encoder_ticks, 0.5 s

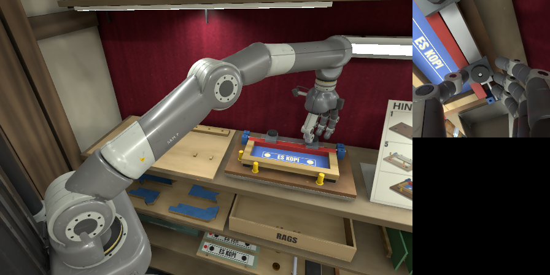R joints -1 56 -6 40 -25 100 -44, 804 -11 103, 3 0 -100, 98 18 3, 45, tips 0 -35 176, 30 33 178, 0 33 178, -30 32 178. Torso joints 628. Camera 116 -448 582, 42 73 -54, 85 -52 -5
2034,2681,1978,2505,1761,3181,1547,45,0,-35,176,30,33,178,0,33,178,-30,32,178,628

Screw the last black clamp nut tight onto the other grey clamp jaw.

2075,2693,2081,2481,1677,3208,922,45,0,-36,176,30,32,178,0,33,178,-30,33,178,628
